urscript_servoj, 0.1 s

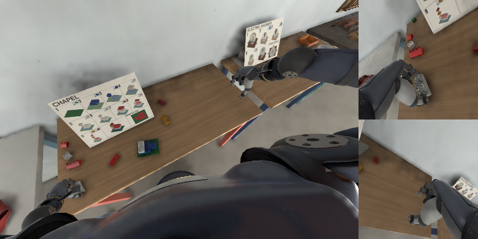R joints 32 108 -40 136 67 -46 50, 398 -372 317, 0 0 -100, 100 0 0, 39, tips 15 10 125, 15 84 126, 6 43 74, -10 41 66, -21 39 60. L joints -39 12 32 117 24 -49 8, 262 466 22, 0 1 -100, -89 -46 -1, 39, tips 15 -9 124, 14 -82 125, 7 -44 66, -10 -40 58, -21 -40 53. Torso joints 811. Base. Head -17 60. Camera 114 -20 705, 48 -15 -87, -29 -96 0
servoj([0.5517, 1.8842, -0.7039, 2.3794, 1.1656, -0.7967, 0.8723]) # right
rq_move(152) # right
set_thumb([0.015, 0.010, 0.125]) # right
set_index([0.015, 0.084, 0.126]) # right
set_middle([0.006, 0.043, 0.074]) # right
set_ring([-0.010, 0.041, 0.066]) # right
set_little([-0.021, 0.039, 0.060]) # right
servoj([-0.6877, 0.2162, 0.5641, 2.0352, 0.4141, -0.8620, 0.1314]) # left
rq_move(152) # left
set_thumb([0.015, -0.009, 0.124]) # left
set_index([0.014, -0.082, 0.125]) # left
set_middle([0.007, -0.044, 0.066]) # left
set_ring([-0.010, -0.040, 0.058]) # left
set_little([-0.021, -0.040, 0.053]) # left
set_torso([0.811])
set_base([0.000, 0.000, 0.0000])
set_head([-0.2988, 1.0488])

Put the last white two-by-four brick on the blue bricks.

set_ring([-0.010, 0.041, 0.065]) # right
servoj([-0.6910, 0.2347, 0.5647, 2.0872, 0.4234, -0.9099, 0.1386]) # left
rq_move(191) # left
set_thumb([0.016, -0.027, 0.123]) # left
set_index([0.016, -0.064, 0.123]) # left
set_middle([0.007, -0.044, 0.064]) # left
set_ring([-0.010, -0.041, 0.057]) # left
set_little([-0.021, -0.040, 0.052]) # left
set_base([0.000, 0.000, 0.0002])
set_head([-0.2962, 1.0481])
